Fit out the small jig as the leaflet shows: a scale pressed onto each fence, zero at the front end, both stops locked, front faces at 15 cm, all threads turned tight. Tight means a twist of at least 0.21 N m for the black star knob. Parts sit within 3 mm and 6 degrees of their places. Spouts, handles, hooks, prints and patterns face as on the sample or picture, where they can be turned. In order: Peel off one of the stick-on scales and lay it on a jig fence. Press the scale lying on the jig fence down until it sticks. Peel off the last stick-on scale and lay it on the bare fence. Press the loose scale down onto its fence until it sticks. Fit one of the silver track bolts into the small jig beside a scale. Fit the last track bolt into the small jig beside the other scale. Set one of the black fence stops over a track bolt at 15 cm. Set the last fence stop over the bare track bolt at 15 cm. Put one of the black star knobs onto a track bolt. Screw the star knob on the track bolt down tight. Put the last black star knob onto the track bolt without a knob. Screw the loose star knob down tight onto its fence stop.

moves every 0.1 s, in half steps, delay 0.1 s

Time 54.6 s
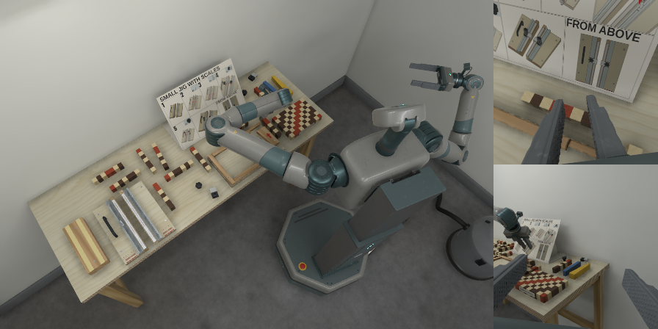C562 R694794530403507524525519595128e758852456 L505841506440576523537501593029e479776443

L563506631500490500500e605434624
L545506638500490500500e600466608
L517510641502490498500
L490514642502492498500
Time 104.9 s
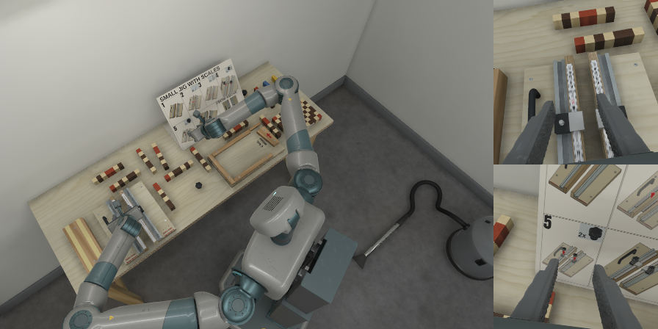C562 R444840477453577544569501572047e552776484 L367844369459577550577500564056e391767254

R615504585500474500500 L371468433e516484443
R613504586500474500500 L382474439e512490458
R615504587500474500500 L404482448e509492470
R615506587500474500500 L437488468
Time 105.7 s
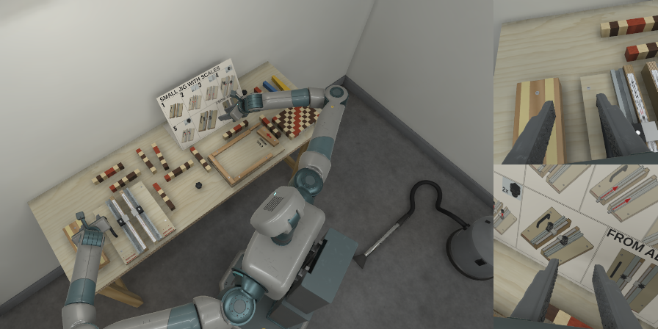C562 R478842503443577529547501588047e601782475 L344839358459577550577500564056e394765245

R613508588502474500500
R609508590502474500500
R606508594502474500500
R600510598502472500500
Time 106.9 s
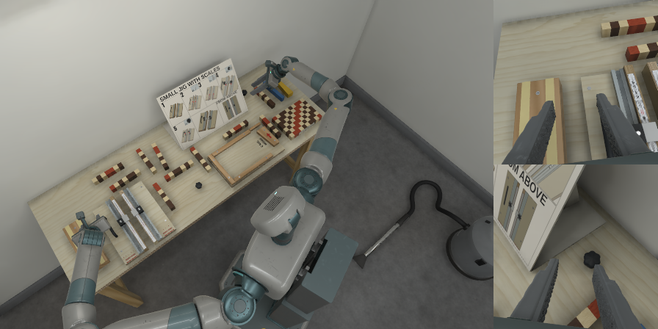C562 R510852551436576504508502600047e597783477 L344839358459577550577500564056e394765245

R497506532504494500500
R500500512
hold
hold
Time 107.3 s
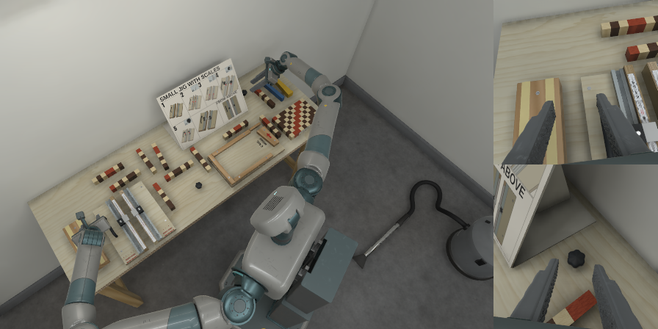C562 R510853556435576503505500600047e591783479 L344839358459577550577500564056e394765245

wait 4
L500500496
hold
hold
R486512497
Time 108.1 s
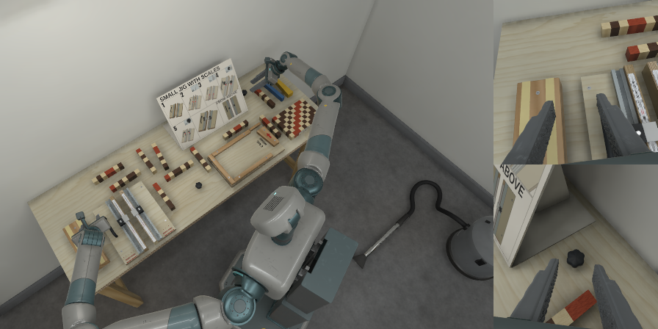C562 R510853556436576503505500600047e591783479 L344839358459577550577500564056e394765245

R472528499
R458544500
R454550500
R460546500 L500498498
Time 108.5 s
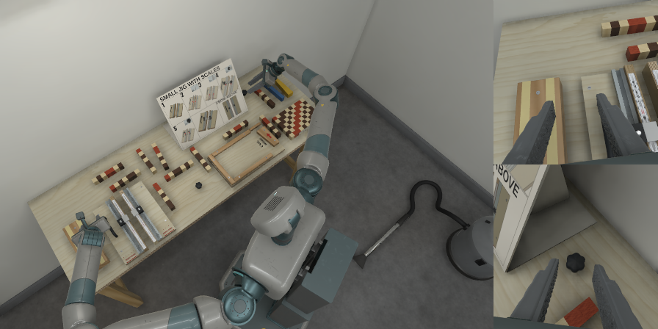C562 R505858556436576503505500600047e586784480 L344839358459577550577500564056e394765245

R466538499
R474530499
R476526497
R484518497
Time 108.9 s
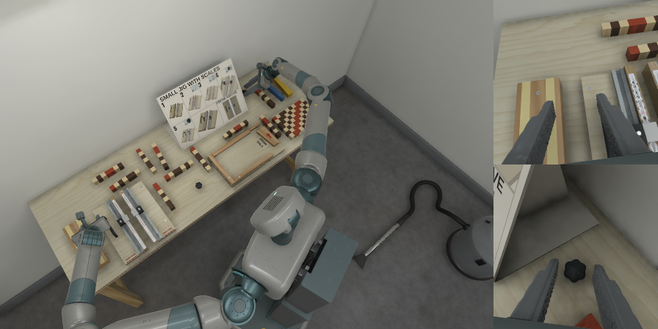C562 R500864556436576503505500600047e581786482 L344839358459577550577500564056e394765245

hold
hold
hold
hold
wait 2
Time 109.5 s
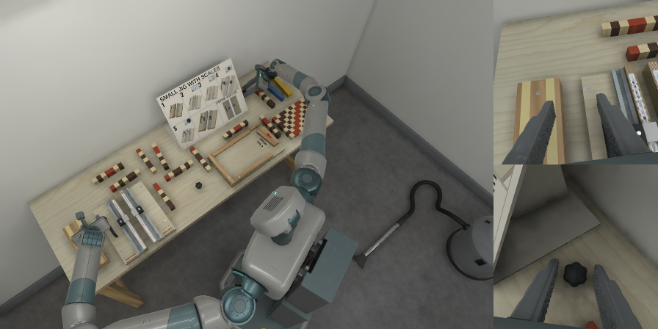C562 R499866556436576503505500600047e580787482 L344839358459577550577500564056e394765245

hold
R500494496
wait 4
R500496498500500500493
hold
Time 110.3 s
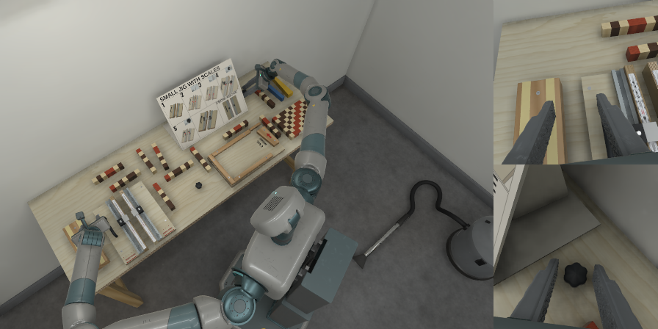C562 R499866556436576504505500600046e580787482 L344839358459577550577500564056e394765245

R500496498500500500493
hold
R502498496500500500493
hold
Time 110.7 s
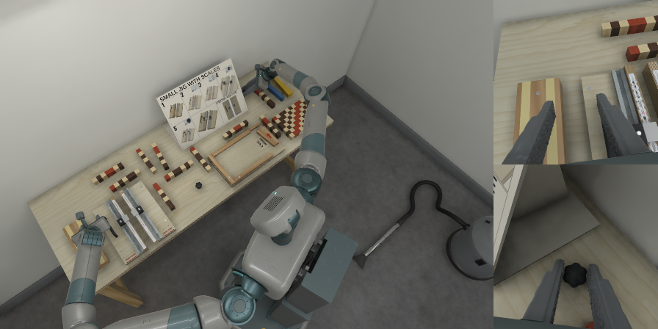C562 R498866556436576503505500600027e580787482 L344839358459577550577500564056e394765245

R502498496500500500493
hold
R500484498
R500462498
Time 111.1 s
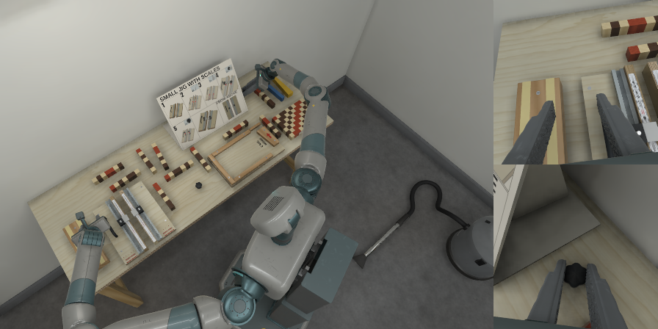C562 R499866556436576503505500600027e580787482 L344839358459577550577500564056e394765245

R502440496
R504424492
R517420473500502500500
R536420445500504500500
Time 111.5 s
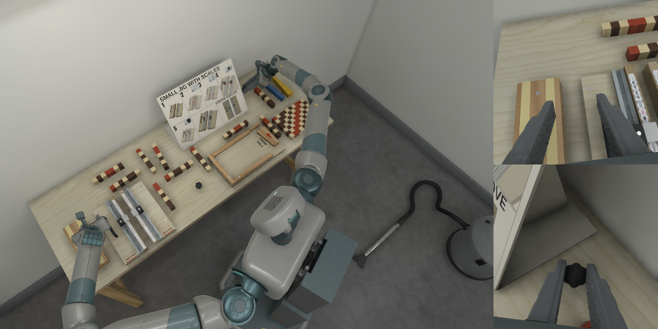C562 R499856556436577503506500600027e584784481 L344839358459577550577500564056e394765245

R555428416
R570438393500506500500
R575452377
R573462367500504502500
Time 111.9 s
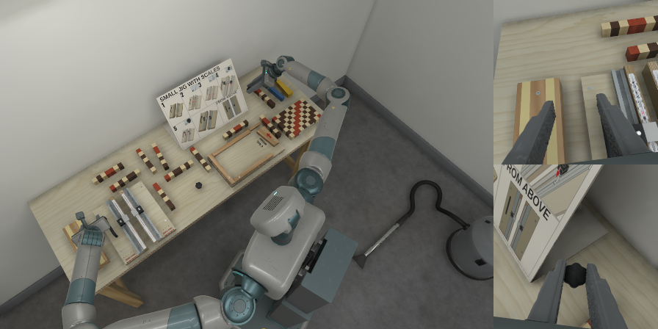C562 R508847542436577506509500600027e605784473 L344839358459577550577500564056e394765245

R566470358500504502500
R554474354498504502500e615538418
R540478347498504500500
R522480345498504500500
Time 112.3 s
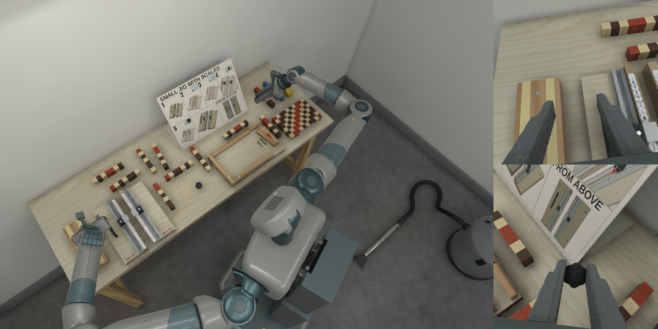C562 R517843522436576508512500599027e625789460 L344839358459577550577500564056e394764245

R502484344498504500500
R482486343498504500500e546512456
R462486348498504500500
R444488354498504500500
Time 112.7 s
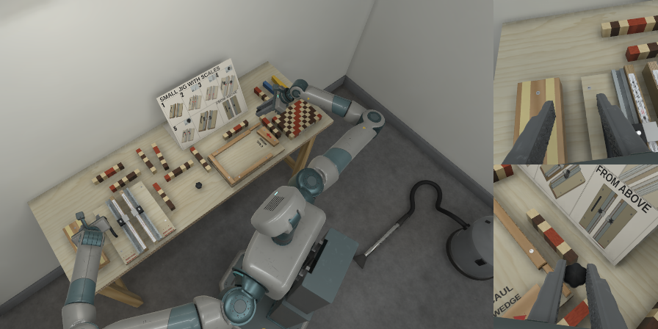C562 R516841499436577510515500599027e634791452 L344839358459577550577500564056e394764245

R425488363500504500500
R411490370500504502500e458484540
R399490378500504502500e432480561
R392492386498504502500e409480575
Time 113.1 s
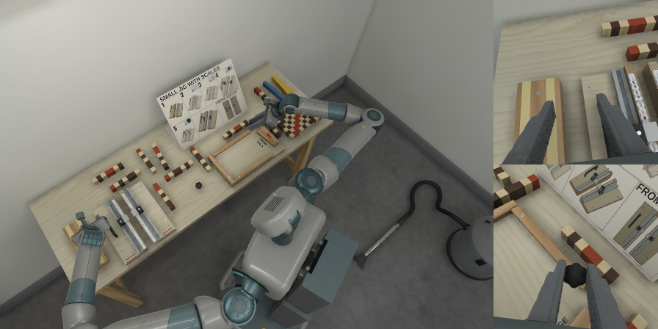C562 R503840479437577512517499598027e630789456 L344839358459577550577500564056e394765245

R386490391498506502500
R382490397
R378492401500506502500
R376494405
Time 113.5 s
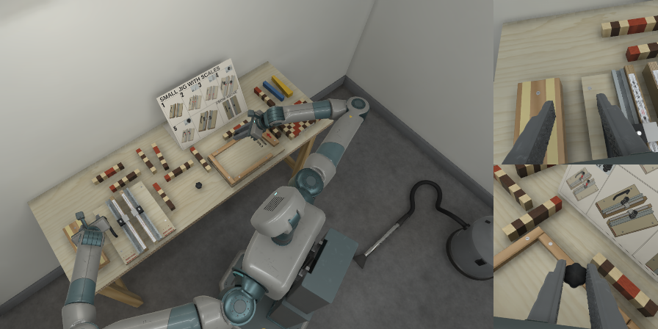C562 R486839464437577513520500598027e612784469 L344839358459577550577500564056e394765245

R374494407500506500500
R374492407e295456570
R374494407500506502500e282458554
R374494407500506502500e280462537
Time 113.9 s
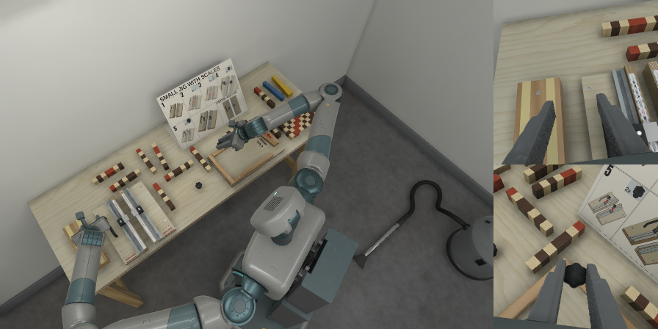C562 R466838451438577515523500597027e582778481 L344839358459577549577500564056e394764245

R376496405500506502500e277470519
R376498405500506502500e280476503
R378498403500506502500e282482485
R378498403500506502500e291486472
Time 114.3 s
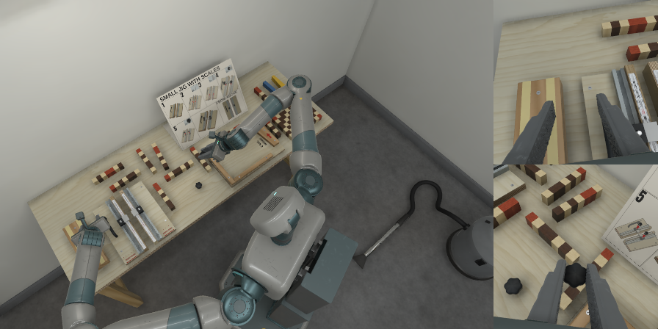C562 R447838437438577517526500597027e549774484 L344839358459577550577500564056e394764245

R380498399e298492456
R382500397500506500500e306498446
R386500395e316496433
R388502392500506502500e325502423
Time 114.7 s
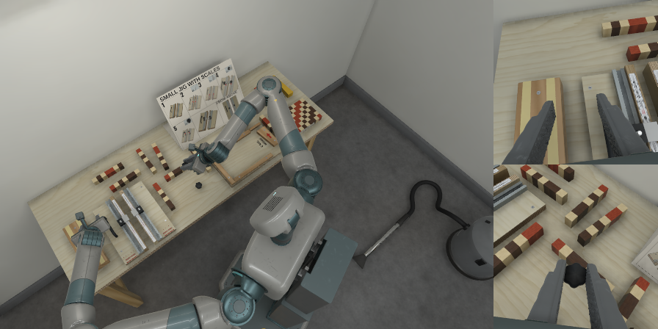C562 R429838422439577519529500596027e519772477 L344839358459577550577500564056e394764245

R392504390e337504416
R396504386500506502500e344508406
R403508382e354514400
R407512376498506502500e362514393
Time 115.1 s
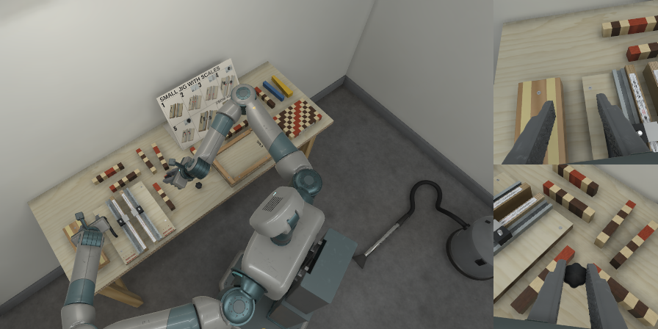C562 R412839405439577521532499595027e495773464 L344839358459577550577500564056e394764245

R413514375
R419518371500506502500
R429522379
R442524394500504500500e414524397
